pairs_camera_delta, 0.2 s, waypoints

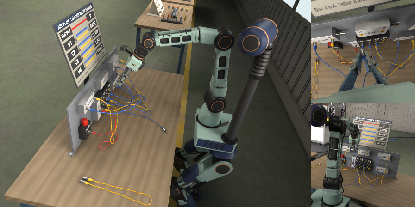R -191 -120 1286, -56 65 51, 4 -60 80, 12. Base. Camera 955, 11 -80 -59

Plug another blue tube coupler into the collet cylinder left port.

position x=-26 y=+5 z=+12 rotation rx=-0.7 ry=+5.2 rz=+3.8 grip=-12 | base forward=+0 left=+0 turn_left=+0.0
